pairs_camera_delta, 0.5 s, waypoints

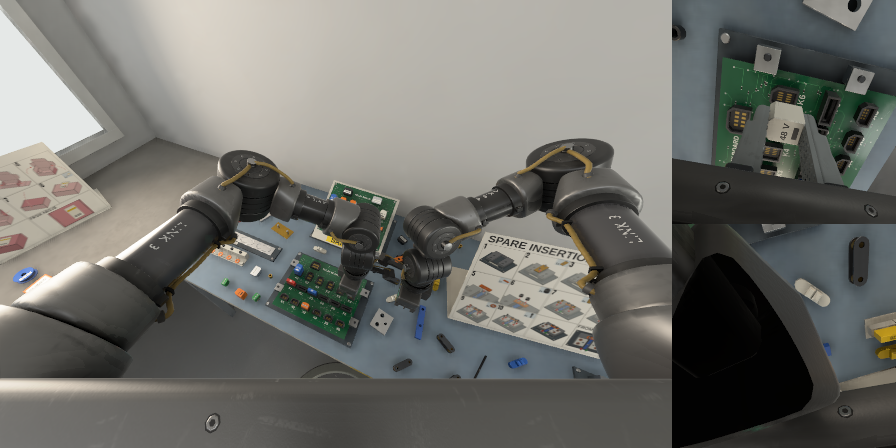R 184 208 623, 0 61 79, 42 -72 56, 8. L 51 194 678, 0 62 79, -42 71 -56, 27. Base. Head 0 52. Camera 739, 0 -62 -79

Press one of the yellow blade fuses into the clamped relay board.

R: position x=-3 y=+6 z=-1 rotation rx=-0.1 ry=+0.0 rz=+0.0 grip=-8 | L: position x=+0 y=+0 z=+0 grip=-27 | base forward=+0 left=+0 turn_left=+0.0
